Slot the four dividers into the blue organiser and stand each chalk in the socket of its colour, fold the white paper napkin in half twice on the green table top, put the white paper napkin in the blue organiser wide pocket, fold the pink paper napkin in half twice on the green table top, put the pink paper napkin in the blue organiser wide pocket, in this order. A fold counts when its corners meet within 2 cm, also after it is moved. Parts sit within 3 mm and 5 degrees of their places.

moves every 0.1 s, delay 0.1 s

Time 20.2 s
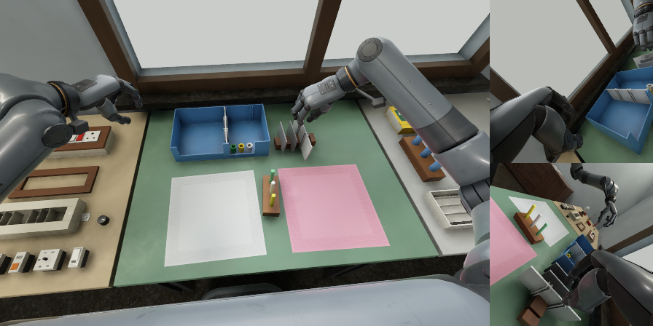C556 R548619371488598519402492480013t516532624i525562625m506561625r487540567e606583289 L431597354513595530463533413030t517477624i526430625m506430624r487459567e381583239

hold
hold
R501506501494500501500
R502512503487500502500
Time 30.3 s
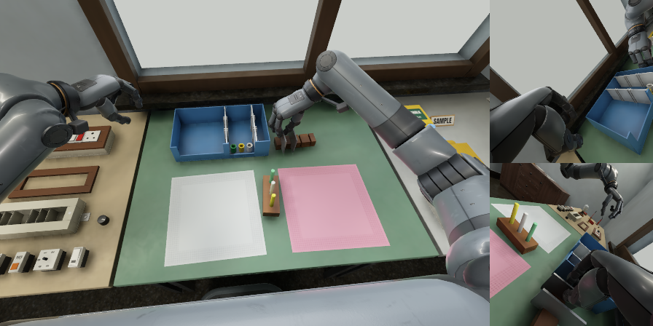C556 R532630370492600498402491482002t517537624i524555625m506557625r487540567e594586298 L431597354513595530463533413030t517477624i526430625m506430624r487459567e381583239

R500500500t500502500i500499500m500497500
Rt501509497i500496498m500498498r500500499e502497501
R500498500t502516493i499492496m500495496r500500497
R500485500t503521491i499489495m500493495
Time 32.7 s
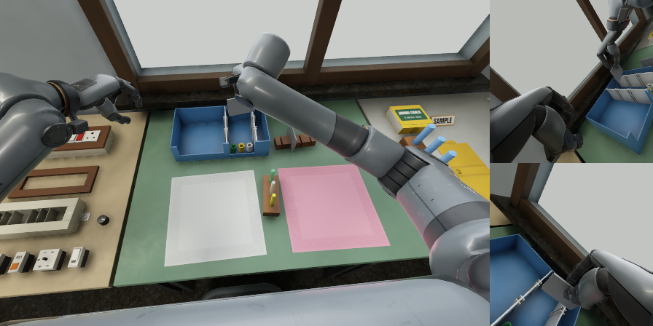C556 R500608382498600507474493596000t516540623i524554625m506554624r486542556e579589304 L431597354513595530463533413030t517477624i526430625m506430624r487459567e381583239

R492506503500510500500
R496504502500505500500
hold
hold
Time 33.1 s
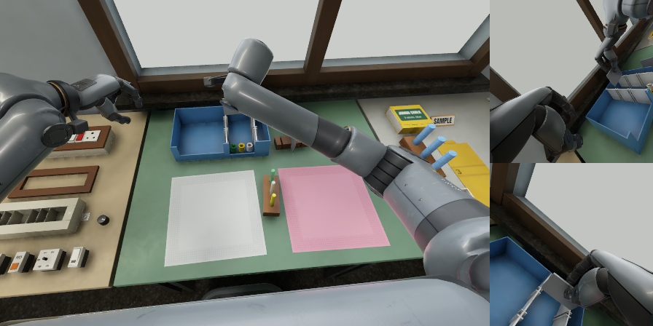C556 R497610383499600508486492599000t516540623i524554625m506554624r486542556e573590305 L431597354513595530463533413030t517477624i526430625m506430624r487459567e381583239

R500500499
hold
R500501500
hold
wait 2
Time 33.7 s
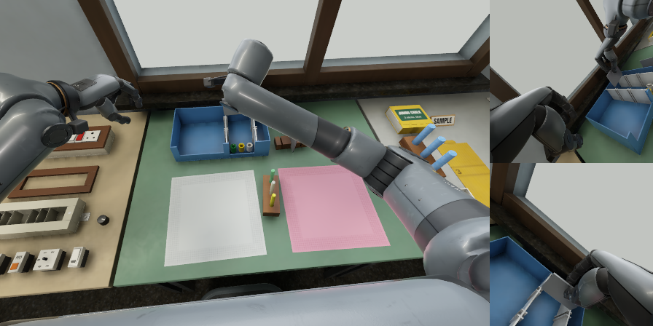C556 R497610383499600508486492599000t516540623i524554625m506554624r486542556e573590305 L431597354513595530463533413030t517477624i526430625m506430624r487459567e381583239

R503506500500503500500
R505512500501505500500
R503515500e503503496
R501513500
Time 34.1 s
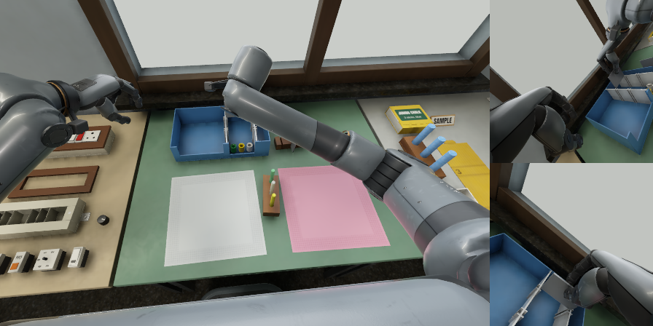C556 R498614383500600509490491599000t516540623i524554625m506554624r486542556e573591304 L431597354513595530463533413030t517477624i526430625m506430624r487459567e381583239

R500507500
hold
R500500500
hold
hold
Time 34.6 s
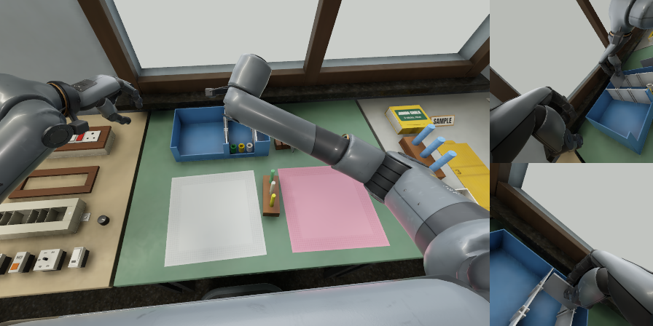C556 R498617383500600509490491599000t516540623i524554625m506554624r486542556e573592304 L431597354513595530463533413030t517477624i526430625m506430624r487459567e381583239

hold
R500499500
hold
hold
Ri499488495m500493497r500501500
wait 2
R500507500
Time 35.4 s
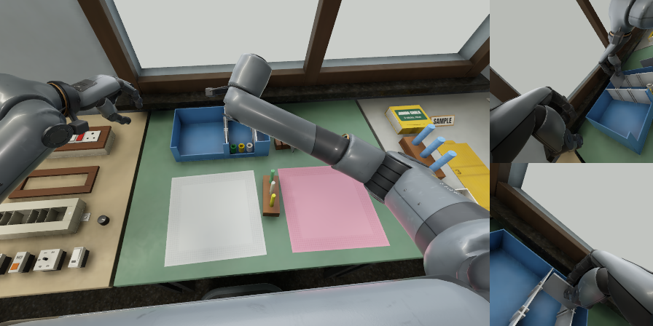C556 R498617383500600509490491599000t516540623i524554625m506554624r486543556e573592304 L431597354513595530463533413030t517477624i526430625m506430624r487459567e381583239

R501515500
R501519500
R500519500
R500519500500500501500
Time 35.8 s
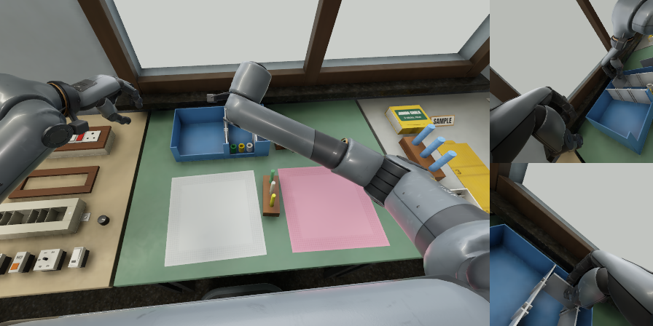C556 R499622383500600509490491599000t516540623i524554625m506554624r486543556e573594302 L431597354513595530463533413030t517477624i526430625m506430624r487459567e381583239

R500519499
R501516500
R500512500
R500507500
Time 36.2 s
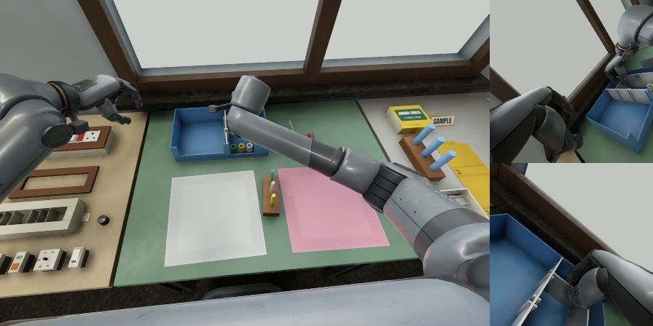C556 R499630383499600509490491599000t516540623i524554625m506554624r486543556e573596300 L431597354513595530463533413030t517477624i526430625m506430624r487459567e381583239

hold
hold
hold
Rt501509497i500494498m500496499
